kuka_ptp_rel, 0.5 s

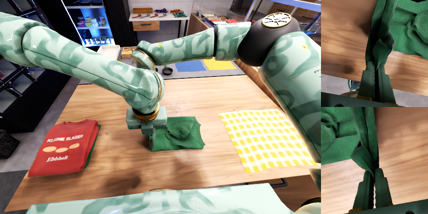R joints 110 5 -110 82 -98 84 -131, 484 26 974, 0 4 -100, 0 100 4, 5. L joints 117 13 -108 123 125 -84 129, 319 24 989, -2 3 -100, 2 -100 -3, 3. Torso joints 322. Base. Head -4 52. Camera 148 -5 1351, 62 -4 -78, -7 -100 0

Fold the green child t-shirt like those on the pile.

R: PTP_REL {A1 -1.53, A2 -6.62, A3 0.48, A4 -7.34, A5 0.62, A6 1.00, A7 -0.85}
R: GRIP(4.5)
L: PTP_REL {A1 -1.16, A2 7.52, A3 -0.56, A4 4.91, A5 -1.87, A6 -1.90, A7 -1.08}
L: GRIP(0.0)
SET_torso({t1 3.3})
SET_base({forward -1.1, left -36.6, turn_left 0.10})
